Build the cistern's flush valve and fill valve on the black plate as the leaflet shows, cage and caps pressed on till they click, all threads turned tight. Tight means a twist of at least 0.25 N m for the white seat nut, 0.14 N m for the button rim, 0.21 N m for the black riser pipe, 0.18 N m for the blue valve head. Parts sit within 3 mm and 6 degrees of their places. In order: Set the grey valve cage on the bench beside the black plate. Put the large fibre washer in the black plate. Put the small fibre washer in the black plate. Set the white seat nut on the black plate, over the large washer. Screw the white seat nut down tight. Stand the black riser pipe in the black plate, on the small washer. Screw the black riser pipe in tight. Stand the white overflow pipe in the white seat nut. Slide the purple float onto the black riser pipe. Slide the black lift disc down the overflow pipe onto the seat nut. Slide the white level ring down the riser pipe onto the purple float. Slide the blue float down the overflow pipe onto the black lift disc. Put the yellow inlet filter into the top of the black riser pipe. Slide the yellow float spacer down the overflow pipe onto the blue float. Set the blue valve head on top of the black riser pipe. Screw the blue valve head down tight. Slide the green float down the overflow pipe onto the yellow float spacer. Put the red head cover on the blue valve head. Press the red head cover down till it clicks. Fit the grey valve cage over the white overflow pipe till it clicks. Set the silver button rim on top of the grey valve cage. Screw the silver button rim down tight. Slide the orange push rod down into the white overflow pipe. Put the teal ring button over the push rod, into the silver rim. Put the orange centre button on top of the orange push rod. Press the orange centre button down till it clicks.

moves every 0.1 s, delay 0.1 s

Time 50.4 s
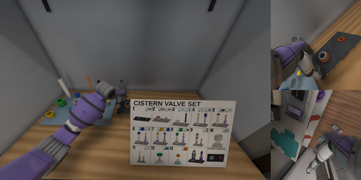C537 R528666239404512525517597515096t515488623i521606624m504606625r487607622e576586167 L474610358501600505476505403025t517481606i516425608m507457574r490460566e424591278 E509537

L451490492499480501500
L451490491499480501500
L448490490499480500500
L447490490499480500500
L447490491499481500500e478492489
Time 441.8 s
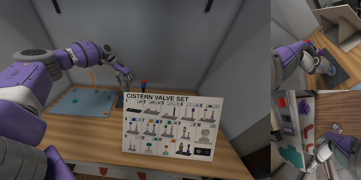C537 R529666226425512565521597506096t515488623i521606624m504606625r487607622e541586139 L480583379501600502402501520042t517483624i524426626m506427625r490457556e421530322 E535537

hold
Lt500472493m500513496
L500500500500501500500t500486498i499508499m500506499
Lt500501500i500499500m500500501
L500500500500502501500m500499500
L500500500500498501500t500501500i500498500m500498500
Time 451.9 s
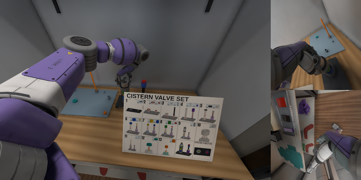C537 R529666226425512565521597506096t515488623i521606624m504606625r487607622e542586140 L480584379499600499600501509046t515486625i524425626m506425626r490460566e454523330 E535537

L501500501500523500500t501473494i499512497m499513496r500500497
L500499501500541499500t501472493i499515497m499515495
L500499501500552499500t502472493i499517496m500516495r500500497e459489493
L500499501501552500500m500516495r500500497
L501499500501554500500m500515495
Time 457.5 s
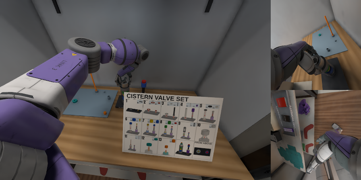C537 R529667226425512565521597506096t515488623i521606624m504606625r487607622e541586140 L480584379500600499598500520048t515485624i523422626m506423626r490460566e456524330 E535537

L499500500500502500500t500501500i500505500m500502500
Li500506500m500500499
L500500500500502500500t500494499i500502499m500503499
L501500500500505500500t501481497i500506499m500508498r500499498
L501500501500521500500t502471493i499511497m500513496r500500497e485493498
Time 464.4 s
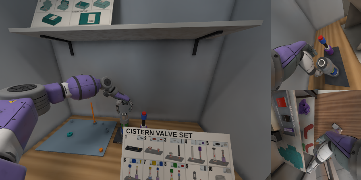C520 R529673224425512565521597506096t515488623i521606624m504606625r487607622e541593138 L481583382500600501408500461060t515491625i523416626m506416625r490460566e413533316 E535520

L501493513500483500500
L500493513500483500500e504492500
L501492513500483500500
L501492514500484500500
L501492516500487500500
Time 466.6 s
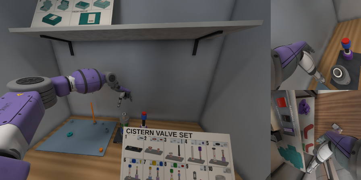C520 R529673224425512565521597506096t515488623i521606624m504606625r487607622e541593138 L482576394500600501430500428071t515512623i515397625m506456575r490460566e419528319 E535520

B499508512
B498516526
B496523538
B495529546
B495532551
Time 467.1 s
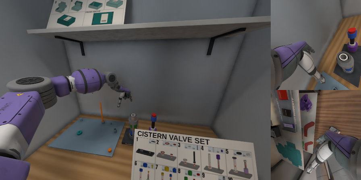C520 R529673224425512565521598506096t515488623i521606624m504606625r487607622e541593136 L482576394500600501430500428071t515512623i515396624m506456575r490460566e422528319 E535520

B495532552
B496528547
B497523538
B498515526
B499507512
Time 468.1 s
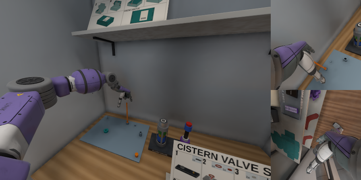C520 R529673224425512565521598506096t515488623i521606624m504606625r487607622e541593138 L482576394500600501430500428071t515512623i515396624m506456575r490460566e419528319 E535520

hold
hold
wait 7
L501500509500497500500t500489501i500505501
L501499518500493500500t500484501i500511501
L501499520500488500500t500484501i500512500
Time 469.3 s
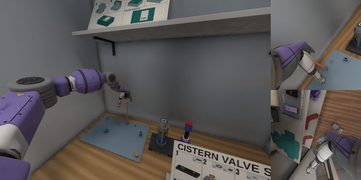C520 R529673224425512565521597506096t515488623i521606624m504606625r487607622e541593138 L482576395500600501431500427068t515510623i515398625m506456575r490460566e420528319 E535520

L501499516500483500500t500487500
L501499512500480500500t500487500i500508499
L501498511500479500500t500486500i500511500
L500499511500479500500t500487500i500514500
L501499512500481500500t500490500i500513500
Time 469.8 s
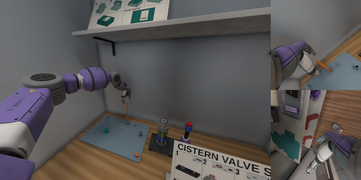C520 R529673224425512565521597506096t515488623i521606624m504606625r487607622e541593138 L482576403500600500456500410036t515486624i515415625m506456575r490460566e426525322 E535520

L501499515501485500500t500492500i500512500
L501499516500489500500t500492500i500511500
L500500511500494500500t500501500i500503500
Lt501492498i501509498m500500498r500500499
L500500500t500499500i499502500m500500499r500501500
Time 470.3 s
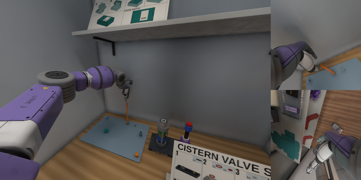C520 R529673224425512565521598506096t515488623i521606624m504606625r487607622e541593138 L483575410500600500479500402015t515474624i516432625m506456575r490460566e434524325 E535520

Lt500497500i499503500m500501500r500501500
Lt499499501i499501501m500500501r500500501
Lt501490497i502510497m500500499r500499499
Lt500499500i500501500m500499500r500499500
Lt501493498i501507498r500500499
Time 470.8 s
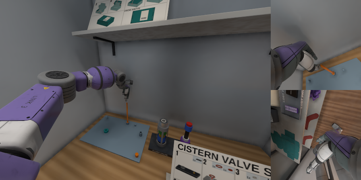C520 R529673224425512565521597506096t515488623i521606624m504606625r487607622e541593138 L483575410500600500479500402007t515469624i516438625m506457574r490460566e434524325 E535520

L500501500t500504502i499496502m500500501r500500501
L500507499t500495499i500505499m500500499r500500499
L499515497t499504501i499495501m500500501r500500501
L499520496
L500522497m500500501
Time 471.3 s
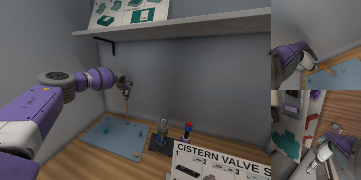C520 R529673224425512565521597506096t515488623i521606624m504606625r487607622e541593138 L482578410500600500479500402002t515465623i516441624m506456573r490459566e433525325 E535520

L500519498
L500515499
L500508500
hold
hold
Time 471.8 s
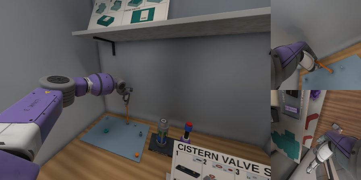C520 R529673224425512565521597506096t515488623i521606624m504606625r487607622e541593138 L482587409500600500479500402008t515470624i515437625m506456575r490460567e432528325 E535520

Lt500498500i500501500
Lt500496500i500503500
hold
Lt500496500i500503500
Lt500497500i500504500
Lt500497500
Lt500497500i500504500
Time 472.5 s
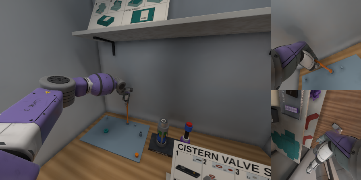C520 R529673224425512565521597506096t515488623i521606624m504606625r487607622e541593138 L482587409500600500479500402002t515465624i516440625m506456574r490460567e433528325 E535520

Lt500498499i500502499r500500499
Lt501492497i501508497m500500498r500500498
Lt502486495i503514495m500500497r500500497
Lt502484494i503515494m500500497r500500497
Lm500500497r500500497
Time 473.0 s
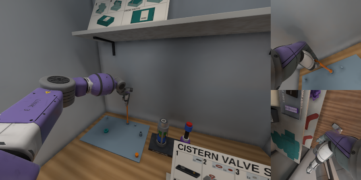C520 R529673224425512565521597506096t515488623i521606624m504606625r487607622e541593138 L482587409500600500479500402000t515463624i516443625m506456573r490460565e433528325 E535520

Lm500500497r500500497
Lm500500497r500500497
Lm500500497r500500497
L500498500
L500487500m500500497r500499497
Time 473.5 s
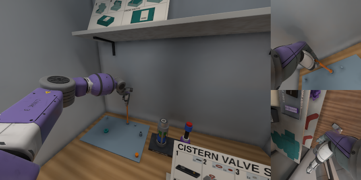C520 R529673224425512565521597506096t515488623i521606624m504606625r487607622e541593138 L482587409500600500479500402000t515463623i517443625m507456568r490460560e433528325 E535520

L501474499
L503463495
L507458488t503485495m500500497r500499498
L513460478e494482494
L518465470e493482493
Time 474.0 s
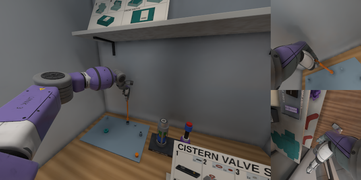C520 R529673224425512565521597506096t515488623i521606624m504606625r487607622e541593138 L484573407500600500479500402000t515463623i517443625m507456565r490458557e431524324 E535520

L520468466e494483493
L521469466e496489495
L521468465e499491497
L521469465e501488496
L521468465e503489497
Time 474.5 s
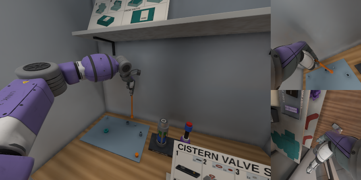C520 R529673224425512565521598506096t515488623i521606624m504606625r487607622e541593138 L494556390500600501479501402000t515463624i517443625m507456563r490458556e428517320 E535520

L522470466e508491500
L526471467
L530474468
L537479471
L541485477
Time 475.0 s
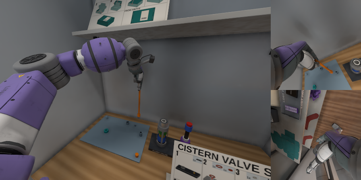C520 R529673224425512565521597506096t515488623i521606624m504606625r487607622e541593138 L506540372500600500479500402000t515463624i517443625m507456563r490458556e433510320 E535520

L546491482e538484501
L548496486e542485500
L548499489e543489499
L544501491e540494499
L536501493t504485494m500499500r500499500e533496498
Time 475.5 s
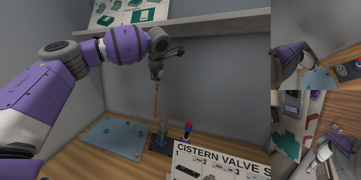C520 R529673224425512565521597506096t515488623i521606624m504606625r487607622e541593138 L529536363500600500479500402000t515463624i517443625m507456563r490458556e452503320 E535520

L527499495
L514501498
hold
hold
hold
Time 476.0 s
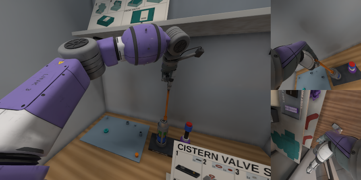C520 R529673224425512565521598506096t515488623i521606624m504606625r487607622e541593138 L541536361500600500479500402000t516462623i517443625m507455563r490457556e463502319 E535520

hold
hold
hold
L499501503
L499502505
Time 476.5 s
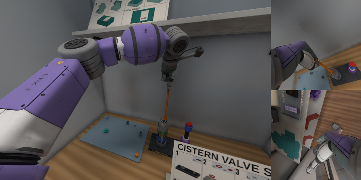C520 R529673224425512565521597506096t515488623i521606624m504606625r487607622e541593138 L541536361500600500479500402000t516462623i517443625m507455563r490457556e463502319 E535520

L499502505
hold
hold
hold
hold
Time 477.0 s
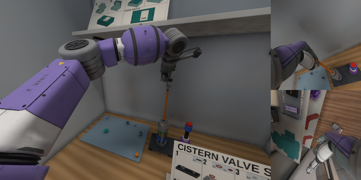C520 R529673224425512565521597506096t515488623i521606624m504606625r487607622e541593138 L541537362500600500479500402000t516462623i517443625m507455563r490457556e463502320 E535520

hold
L500501500
L500502500
L500504500
L500504500
L500505500
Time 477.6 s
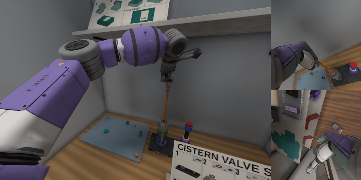C520 R529673224425512565521597506096t515488623i521606624m504606625r487607622e541593138 L541538362500600500479500402000t516462623i517443625m507455563r490457556e463503320 E535520

L500505500
L500505500
L500504500
L500504500
L500504500
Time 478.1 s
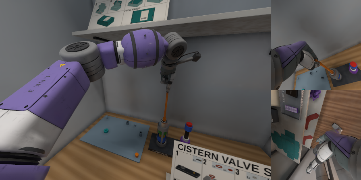C520 R529673224425512565521597506096t515488623i521606624m504606625r487607622e541593138 L541540362500600500479500402000t516462623i517443625m507455563r490457556e463504320 E535520

hold
hold
hold
L500509500
L500521500
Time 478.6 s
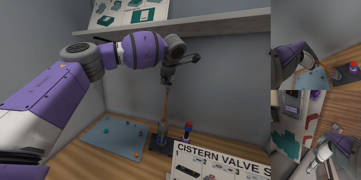C520 R529673224425512565521597506096t515488623i521606624m504606625r487607622e541593138 L541541362500600500479500402000t516462623i517443625m507455563r490457556e462504321 E535520

L500532501e497510505
L500537501e498510505
L500538500
L500539499
L499541500
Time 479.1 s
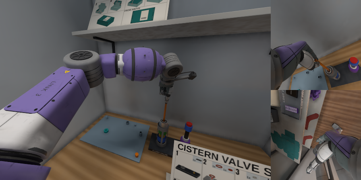C520 R529673224425512565521597506096t515488623i521606624m504606625r487607622e541593138 L541558362500600500479500402000t516462623i517443625m507455563r490457556e461509323 E535520

L500540500
L500537500
L500532500e503512504
L500526500e502507502
L500518500e502507502
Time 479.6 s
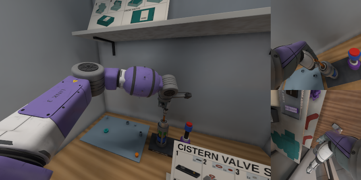C520 R529673224425512565521597506096t515488623i521606624m504606625r487607622e541593138 L541578362500600500479500402000t516462623i517443625m507455563r490457556e461518326 E535520

L500510500e500504501
Le500500500
hold
hold
Lt502489497i501511496
L500500500500501500500t500496499i500504499
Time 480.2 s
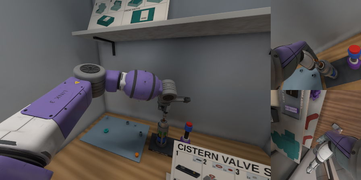C520 R529673224425512565521597506096t515488623i521606624m504606625r487607622e541593138 L541581362500600500479500402000t516462623i517443625m507455563r490457556e461519327 E535520

Lt500501500i500499500
Li500499500
Lt500502500i500498500
Lt500502500i500498500
Lt500503500i500497500
